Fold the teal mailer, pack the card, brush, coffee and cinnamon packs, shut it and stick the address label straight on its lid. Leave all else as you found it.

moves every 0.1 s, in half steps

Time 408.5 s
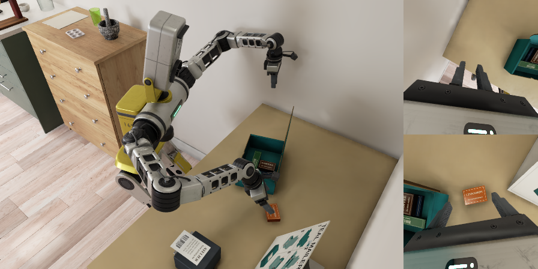C543 R555755432550587502505500400092e468691393 L576720571510599496468500405026e518686618

R502526494
R505554487500500500497e508516501
R505560487
R503550493500500500497
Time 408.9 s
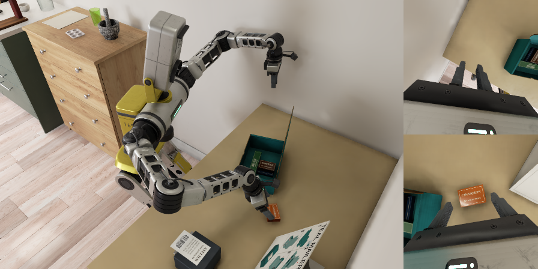C543 R556764430550587502505500400089e470694393 L576720570510599496468500405026e518686618

R501542498500500500497
R500538500500500500497
R498522499500500500497
hold
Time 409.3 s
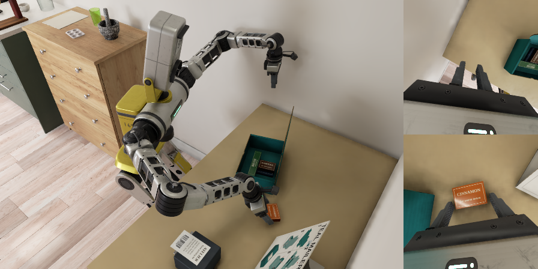C543 R556771430550587503505500400083e471697393 L576720570510599496468500405026e518686618

R500500500
R500500500500500500497
hold
R500500500500500500497
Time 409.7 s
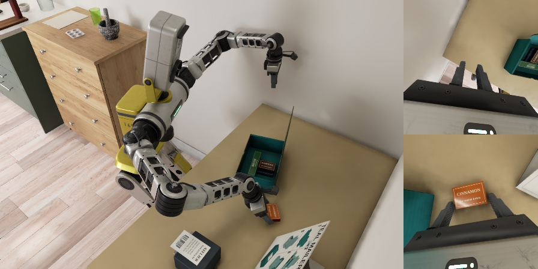C543 R556771430550587503505500400080e471697393 L576720571510599496468500405026e518686618

hold
R500500500500500500497
hold
R500500500500500500497
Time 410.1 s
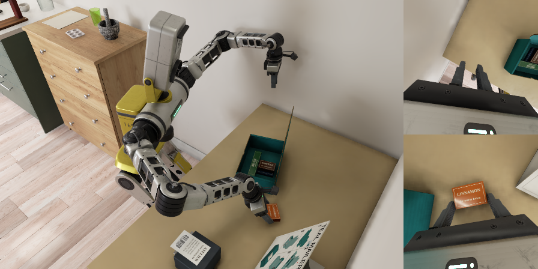C543 R556771430550587503505500400074e471697393 L576720571510599496468500405026e518686618

hold
R500500500500500500497
hold
R500500500500500500497
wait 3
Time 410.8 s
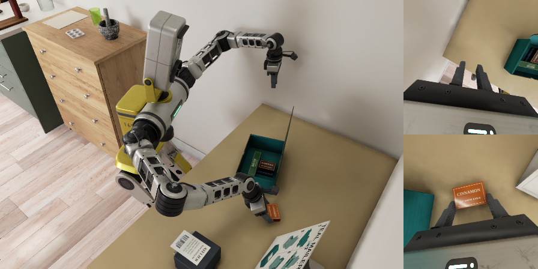C543 R556771430550587503505500400069e471697393 L576720571510599496468500405026e518686618

R497460503
R494420508
R493396512499502497500
R493402506498506495500
